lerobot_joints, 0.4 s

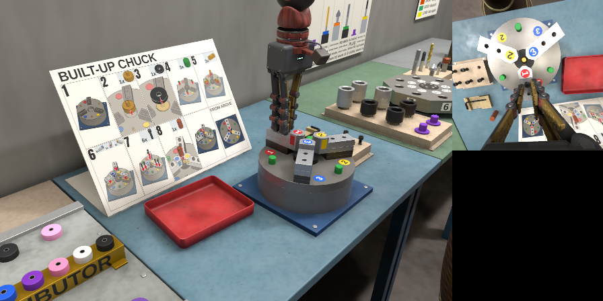R joints -26 13 32 94 0 40 20, 518 243 152, 0 0 -100, -10 99 0, 17. Torso joints 205. Camera -93 780 507, 75 -47 -47, -53 -85 1
{"j1.pos": -26.3, "j2.pos": 13.5, "j3.pos": 32.0, "j4.pos": 94.2, "j5.pos": 0.2, "j6.pos": 40.1, "j7.pos": 20.2, "grip.pos": 13, "t1.pos": 204.8}

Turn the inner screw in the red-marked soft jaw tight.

{"j1.pos": -26.2, "j2.pos": 13.4, "j3.pos": 32.0, "j4.pos": 94.2, "j5.pos": 0.2, "j6.pos": 40.3, "j7.pos": 35.3, "grip.pos": 7, "t1.pos": 204.8}
